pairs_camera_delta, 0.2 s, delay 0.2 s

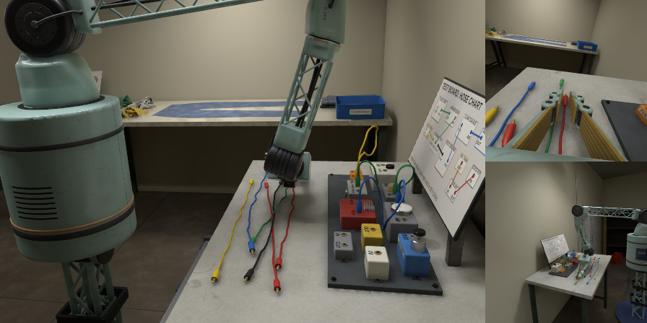R 183 37 1421, 22 11 97, 97 2 -22, 18. Base. Camera 501, -5 -95 -31

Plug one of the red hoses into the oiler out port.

position x=+0 y=+2 z=+1 rotation rx=-0.5 ry=+0.0 rz=+0.1 grip=-18
